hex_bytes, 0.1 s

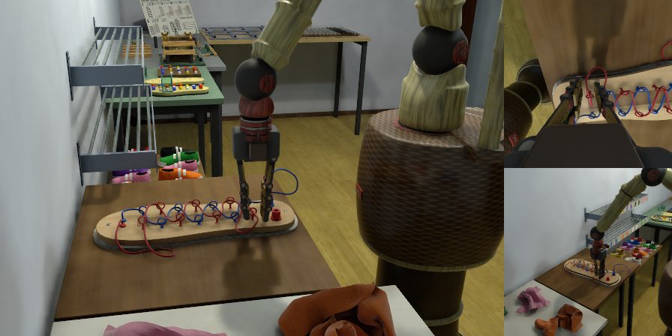R 12 496 1015, 1 100 0, -99 1 -12, 25. Camera 556, 0 37 93, 100 -1 0

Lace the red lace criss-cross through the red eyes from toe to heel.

7BE8077F78017FE7D5CF7
